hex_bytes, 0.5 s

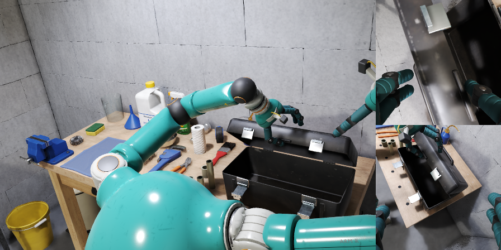R 359 373 745, -11 73 67, 86 -27 44, 126, tips 0 -75 146, 12 74 147, -12 74 147. L 253 519 979, 60 76 26, -69 65 -31, 67, tips 0 44 145, 12 -41 147, -12 -41 147. Camera 813, -5 42 90, 99 12 0

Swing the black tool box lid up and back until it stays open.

80080080080080080000080080080080080080080080080073F6BF8757D179B7A472B800800800800800800800800800
